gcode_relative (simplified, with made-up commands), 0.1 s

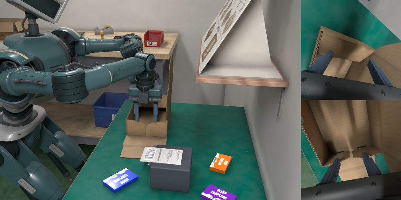R 473 -119 76, 2 1 -100, 100 0 2, 55. L 468 66 91, 40 9 -91, 89 20 41, 88. Base. Camera 629 -1094 568, -13 91 -39, 99 14 -1

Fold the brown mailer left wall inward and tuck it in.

T1 G91 G1 X0.0 Y0.0 Z0.0 A0.0 B0.0 C0.0 S59.7
T2 G91 G1 X1.5 Y3.2 Z-3.9 A0.0 B0.0 C0.0 S89.8
